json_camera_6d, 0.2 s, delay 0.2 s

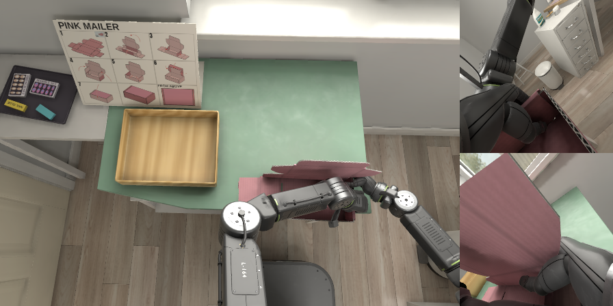R 336 77 1011, -98 9 17, 1 -87 49, 16, tips 21 21 105, 18 49 105, 4 50 105, -11 56 102, -23 56 92. L 379 178 1019, 0 28 96, -100 -8 3, 3, tips 13 -28 103, 18 -44 105, 4 -43 105, -10 -44 101, -24 -73 92. Base. Camera 1829, 0 -28 -96
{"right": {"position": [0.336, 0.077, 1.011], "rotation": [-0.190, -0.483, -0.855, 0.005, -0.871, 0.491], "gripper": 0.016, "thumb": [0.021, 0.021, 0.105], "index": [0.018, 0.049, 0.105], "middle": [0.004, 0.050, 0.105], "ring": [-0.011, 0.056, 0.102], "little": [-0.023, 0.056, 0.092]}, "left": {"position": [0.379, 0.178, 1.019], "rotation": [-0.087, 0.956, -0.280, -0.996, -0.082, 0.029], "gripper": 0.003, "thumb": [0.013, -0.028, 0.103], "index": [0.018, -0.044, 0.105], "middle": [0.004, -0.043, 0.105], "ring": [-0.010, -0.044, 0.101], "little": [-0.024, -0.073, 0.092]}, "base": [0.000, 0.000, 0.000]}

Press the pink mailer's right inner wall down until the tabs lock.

{"right": {"position": [0.335, 0.079, 1.017], "rotation": [-0.174, -0.475, -0.863, -0.002, -0.876, 0.482], "gripper": 0.025, "thumb": [0.013, 0.016, 0.105], "index": [0.018, 0.060, 0.106], "middle": [0.003, 0.060, 0.106], "ring": [-0.011, 0.064, 0.103], "little": [-0.023, 0.064, 0.093]}, "left": {"position": [0.377, 0.177, 1.021], "rotation": [-0.085, 0.955, -0.283, -0.996, -0.082, 0.022], "gripper": 0.000, "thumb": [0.013, -0.029, 0.103], "index": [0.018, -0.043, 0.105], "middle": [0.004, -0.042, 0.105], "ring": [-0.010, -0.044, 0.102], "little": [-0.023, -0.072, 0.092]}, "base": [0.000, 0.000, 0.000]}
